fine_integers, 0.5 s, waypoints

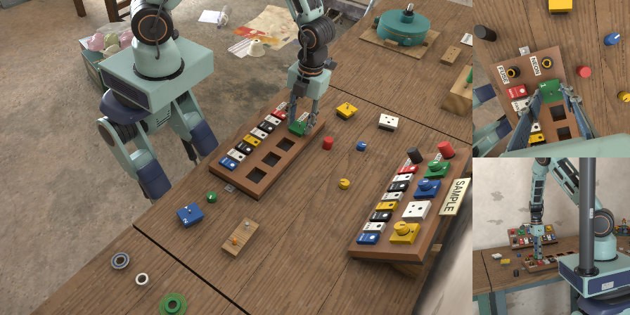R 437 146 59, 0 0 -100, 100 1 0, 45. Base. Camera 770 -602 777, -41 54 -74, 79 61 2
43683,14597,5925,-22058,-22353,-38,4462,0,0,0

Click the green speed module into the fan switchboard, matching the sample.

43670,14588,3636,-22055,-22344,-34,3376,-4,-18,-1
